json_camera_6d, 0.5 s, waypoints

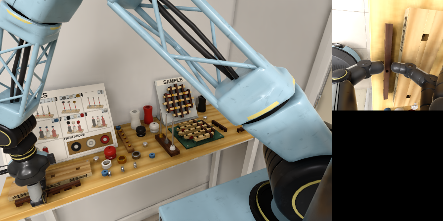R -408 271 644, -6 83 55, -44 -52 73, 13, tips 0 -19 158, 30 122 160, 0 17 160, -30 125 157. Base. Camera 547, -1 -90 -44
{"arm": {"position": [-0.408, 0.271, 0.644], "rotation": [-0.894, 0.200, -0.400, -0.443, -0.521, 0.730], "gripper": 0.013, "thumb": [0.000, -0.019, 0.158], "index": [0.030, 0.122, 0.160], "middle": [0.000, 0.017, 0.160], "ring": [-0.030, 0.125, 0.157]}, "base": [0.000, 0.000, 0.000]}

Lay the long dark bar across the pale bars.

{"arm": {"position": [-0.408, 0.275, 0.646], "rotation": [-0.895, 0.200, -0.400, -0.443, -0.522, 0.729], "gripper": 0.004, "thumb": [0.000, -0.014, 0.158], "index": [0.030, 0.125, 0.157], "middle": [0.000, 0.012, 0.160], "ring": [-0.030, 0.125, 0.157]}, "base": [0.000, 0.000, 0.000]}
